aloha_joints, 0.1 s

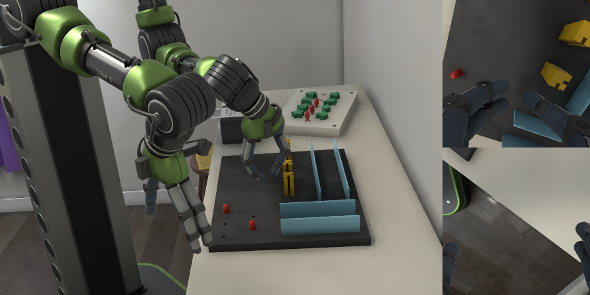R joints -8 58 17 6 -115 9, 666 -124 174, 0 0 -100, 100 0 0, 126, tips 0 -75 146, 12 74 147, -12 74 147. L joints -12 9 87 -39 -87 -104, 542 191 96, -1 0 -100, 43 90 0, 14, tips 0 16 146, 12 -15 147, -12 -15 146. Torso joints 744. Base. Camera 1334 -499 656, -73 53 -42, 63 77 -11
[-0.214, 0.156, 1.523, -0.676, -1.510, -1.819, 0.11, 0.000, 0.016, 0.146, 0.012, -0.015, 0.147, -0.012, -0.015, 0.146, -0.147, 1.016, 0.304, 0.103, -2.011, 0.158, 1.00, 0.000, -0.075, 0.146, 0.012, 0.074, 0.147, -0.012, 0.074, 0.147, 0.744, 0.000, 0.000, 0.000]

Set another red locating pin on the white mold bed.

[-0.327, 0.303, 1.285, -0.694, -1.487, -1.687, 0.11, 0.000, 0.016, 0.146, 0.012, -0.014, 0.147, -0.012, -0.014, 0.146, -0.147, 1.016, 0.304, 0.104, -2.011, 0.157, 1.00, 0.000, -0.075, 0.146, 0.012, 0.074, 0.147, -0.012, 0.074, 0.147, 0.744, 0.000, 0.000, 0.000]
